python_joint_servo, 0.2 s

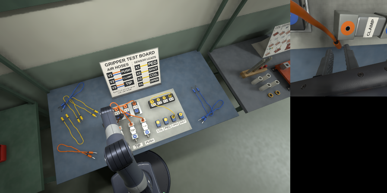R joints -7 35 90 9 68 72, 447 79 55, -23 12 -97, -92 -36 18, 25. Torso joints 438. Base. Camera 210 -50 1086, 35 -16 -92, -34 -94 3
arm.servo_j([-0.119, 0.610, 1.574, 0.157, 1.182, 1.258])
arm.gripper.move(0.025)
torso.move(0.438)
base.move(0.000, 0.000, 0.000)

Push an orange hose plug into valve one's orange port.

arm.servo_j([-0.115, 0.628, 1.595, 0.159, 1.144, 1.247])
